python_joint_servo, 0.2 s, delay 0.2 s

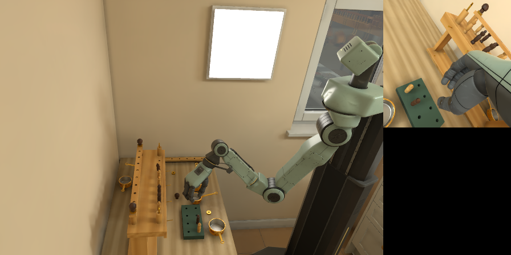R joints 38 19 113 25 -101 -36, 557 -246 198, 2 -5 -100, 99 15 1, 29, tips 19 32 149, 30 80 150, 9 80 150, -13 48 80. Torso joints 667. Base. Camera 1056 593 1147, -41 -76 -51, -89 45 5
arm.servo_j([0.657, 0.327, 1.971, 0.436, -1.761, -0.621])
arm.gripper.move(0.029)
arm.move_thumb(0.019, 0.032, 0.149)
arm.move_index(0.030, 0.080, 0.150)
arm.move_middle(0.009, 0.080, 0.150)
arm.move_ring(-0.013, 0.048, 0.080)
torso.move(0.667)
base.move(0.000, 0.000, 0.000)

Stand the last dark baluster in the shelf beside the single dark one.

arm.servo_j([0.654, 0.203, 1.902, 0.449, -1.615, -0.671])
arm.gripper.move(0.030)
